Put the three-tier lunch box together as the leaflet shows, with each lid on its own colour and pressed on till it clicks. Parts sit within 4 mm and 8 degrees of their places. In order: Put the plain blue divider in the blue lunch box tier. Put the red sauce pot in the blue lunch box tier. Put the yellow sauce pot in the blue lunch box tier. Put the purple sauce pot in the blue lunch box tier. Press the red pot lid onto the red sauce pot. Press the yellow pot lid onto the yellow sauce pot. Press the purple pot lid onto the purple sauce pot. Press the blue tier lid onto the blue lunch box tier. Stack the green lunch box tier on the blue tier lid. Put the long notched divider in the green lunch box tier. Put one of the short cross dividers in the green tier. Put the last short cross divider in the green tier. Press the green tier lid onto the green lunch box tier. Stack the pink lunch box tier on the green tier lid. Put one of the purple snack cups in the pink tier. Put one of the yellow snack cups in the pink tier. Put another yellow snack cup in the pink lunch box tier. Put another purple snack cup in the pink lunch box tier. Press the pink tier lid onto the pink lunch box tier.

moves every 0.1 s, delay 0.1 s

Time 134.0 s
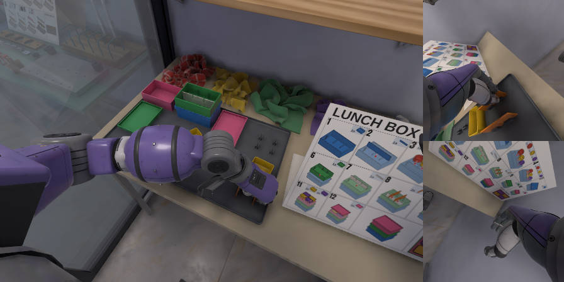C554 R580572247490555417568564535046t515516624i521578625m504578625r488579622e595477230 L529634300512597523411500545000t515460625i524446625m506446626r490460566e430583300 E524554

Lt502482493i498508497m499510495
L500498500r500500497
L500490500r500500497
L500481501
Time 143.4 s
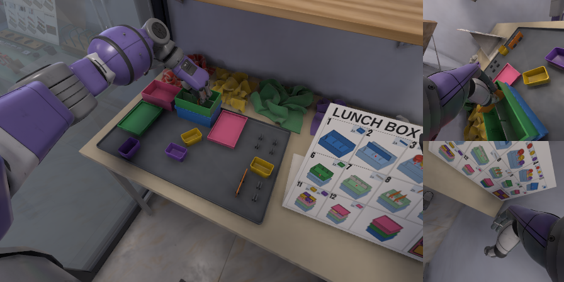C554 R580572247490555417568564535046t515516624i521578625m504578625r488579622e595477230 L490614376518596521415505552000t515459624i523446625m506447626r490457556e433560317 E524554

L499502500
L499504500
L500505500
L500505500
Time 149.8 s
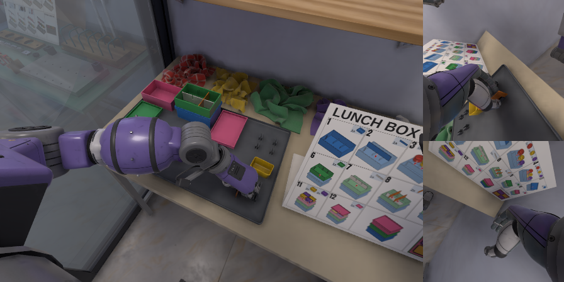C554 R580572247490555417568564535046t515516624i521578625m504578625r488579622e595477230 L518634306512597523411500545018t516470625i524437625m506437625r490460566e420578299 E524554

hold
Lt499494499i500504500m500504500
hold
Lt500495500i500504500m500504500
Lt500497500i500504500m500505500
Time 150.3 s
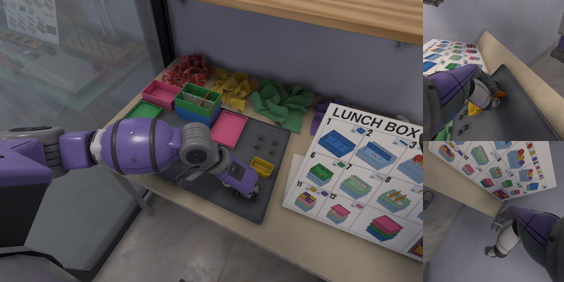C554 R580572247490555417568564535046t515516624i521578625m504578625r488579622e595477230 L518634306512597523411500545009t515464624i524441625m506440625r490460566e420578299 E524554

Lt500497500i500504500
Lt500496500i500505500m500505500
Lt500496500i500505500m500505500
Lt500496500i500505500m500505500
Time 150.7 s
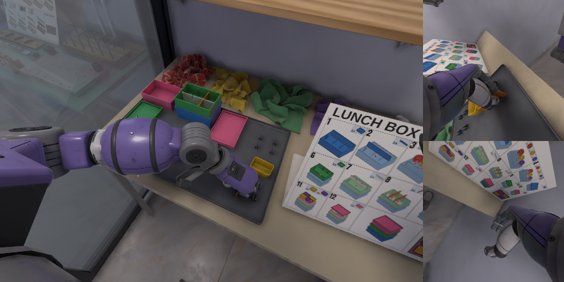C554 R580572247490555417568564535046t515516624i521578625m504578625r488579622e595477230 L518634306512597523411500545000t515461625i524446626m506446626r490460566e420578299 E524554

Lt500497499i499501499m500501499
Lt501489496i499503498m500503497r500500498
Lt502483493i498506497m500506496r500500497
Li498507497m499507496r500500497
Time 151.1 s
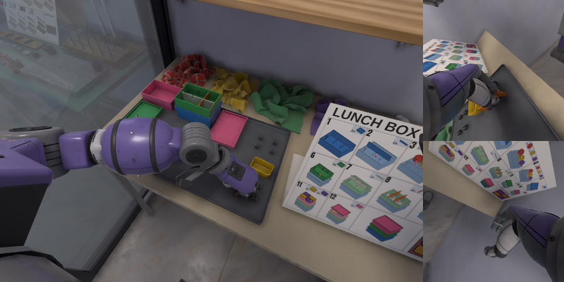C554 R580572247490555417568564535046t515516624i521578625m504578625r488579622e595477230 L518634306512597523411500545000t515459624i524446625m507446625r490460564e420578299 E524554

Lt502485494i498508497m499508496r500500497
L500494500r500500497
L499485501r500500497
L496480507r500499497
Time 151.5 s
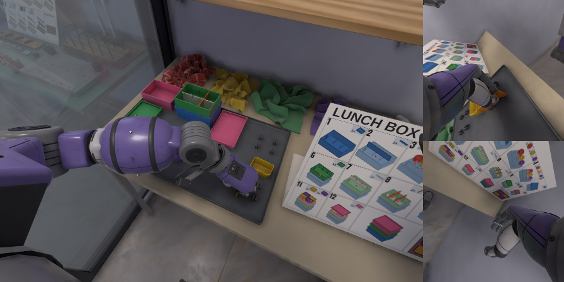C554 R580572247490555417568564535046t515516624i521578625m504578625r488579622e595477230 L518631306512597523411500545000t515459624i523446625m506446625r490460560e419577300 E524554

L493479514
L490480520r500499498
L487482525
L485484530r500499498
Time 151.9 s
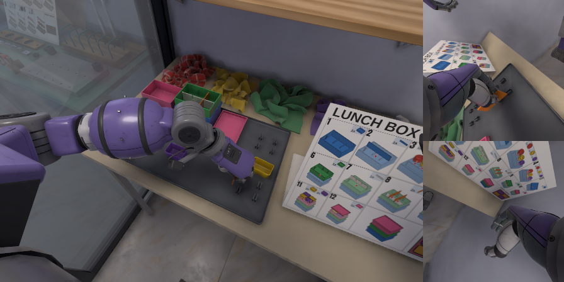C554 R580572247490555417568564535046t515516624i521578625m504578625r488579622e595477230 L514622314512597523411500545000t515459624i523446625m506446625r490458557e416570303 E524554

L482484536
L479483541
L478484542
L478485542
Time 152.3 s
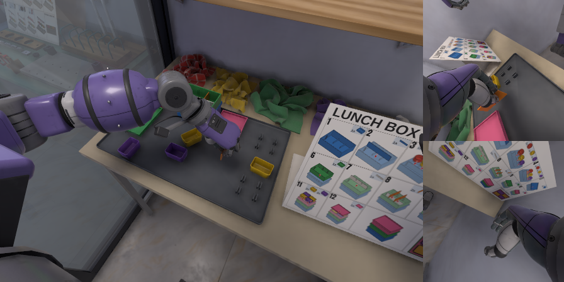C554 R580572247490555417568564535046t515516624i521578625m504578625r488579622e595477230 L505615331512597523411500545000t515459624i523446625m506446625r490458556e412563305 E524554

L478485543
L479487541
L478487542
L477488543
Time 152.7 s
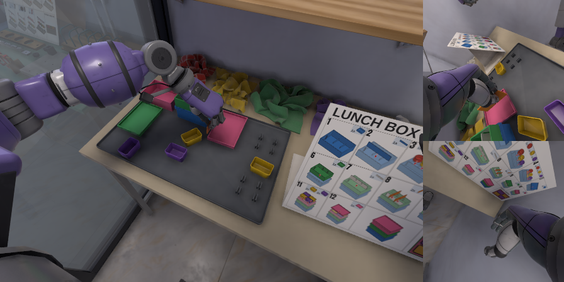C554 R580572247490555417568564535046t515516624i521578625m504578625r488579622e595477230 L496609350512597523411500545000t515459624i523446625m506446625r490458556e412559308 E524554

L478488543
L479489543
L479491540
L481495537
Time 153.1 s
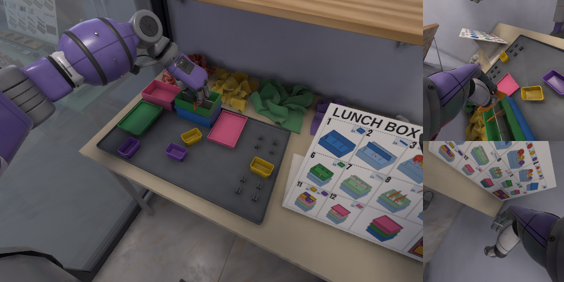C554 R580572247490555417568564535046t515516624i521578625m504578625r488579622e595477230 L486604369512597523411501545000t515459624i523446625m506447625r490458556e419557312 E524554

L483499533
L487504526
L493510514
L497510505
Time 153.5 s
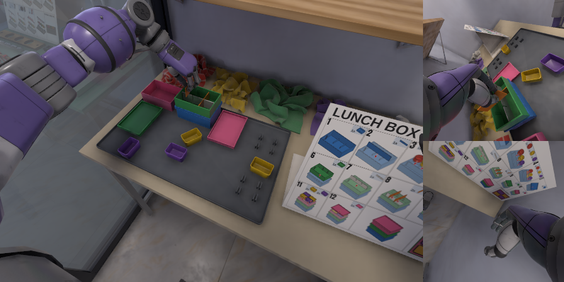C554 R580572247490555417568564535046t515516624i521578625m504578625r488579622e595477230 L481605380512597523411501545000t515459624i523446625m506447625r490458556e426556316 E524554

L499505501
hold
hold
hold
L499503502493502497500
